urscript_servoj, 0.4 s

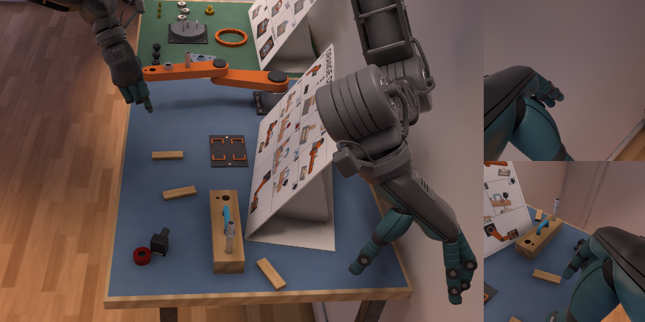R joints -48 61 -72 132 -80 -54 114, -41 -102 944, -6 35 -94, 99 17 0, 30, tips 15 16 124, 15 78 125, 6 43 74, -10 40 66. L joints 30 19 -28 105 -9 -109 92, 586 240 1116, 26 -9 -96, -37 -93 -1, 96, tips 15 12 123, 21 -106 124, 4 -106 125, -13 -107 122. Torso joints 530. Camera 957 -28 1628, -75 11 -65, 9 99 7
servoj([-0.8422, 1.0588, -1.2564, 2.2998, -1.3927, -0.9401, 1.9879]) # right
rq_move(176) # right
set_thumb([0.015, 0.016, 0.124]) # right
set_index([0.015, 0.078, 0.125]) # right
set_middle([0.006, 0.043, 0.074]) # right
set_ring([-0.010, 0.040, 0.066]) # right
servoj([0.5151, 0.3360, -0.4944, 1.8258, -0.1586, -1.9025, 1.5971]) # left
rq_move(0) # left
set_thumb([0.015, 0.012, 0.123]) # left
set_index([0.021, -0.106, 0.124]) # left
set_middle([0.004, -0.106, 0.125]) # left
set_ring([-0.013, -0.107, 0.122]) # left
set_torso([0.530])

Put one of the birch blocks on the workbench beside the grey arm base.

servoj([-0.8420, 0.9336, -1.2554, 2.2095, -1.3820, -0.9825, 1.9313]) # right
rq_move(174) # right
set_thumb([0.015, 0.015, 0.124]) # right
servoj([0.5128, 0.3398, -0.4929, 1.8294, -0.1579, -1.9033, 1.5953]) # left
